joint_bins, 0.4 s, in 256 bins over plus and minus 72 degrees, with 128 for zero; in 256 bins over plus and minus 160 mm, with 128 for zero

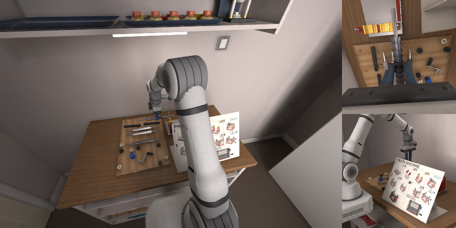R joints -12 30 96 0 54 101, 601 116 1055, 0 1 -100, -100 -2 0, 21. Torso joints 569. Base. Camera 6 135 1608, 73 -14 -67, -18 -98 0

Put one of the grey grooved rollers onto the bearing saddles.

145 127 128 128 128 111 0 128 128 128 128
